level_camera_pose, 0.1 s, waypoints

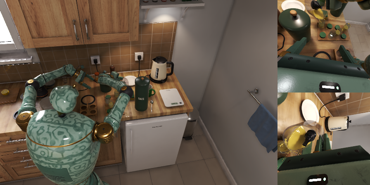R -123 1041 1338, 61 46 65, 32 -89 32, 3. L -373 1053 1281, 78 62 -6, -3 -5 -100, 110. Base. Camera 1215, 2 67 74, 100 -2 0
R469760585561546565532411532003 L407763570578562494497495400110 B500500500

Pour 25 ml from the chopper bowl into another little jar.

R470761585560549564534413535000 L407763570578562494496495400110 B500501500
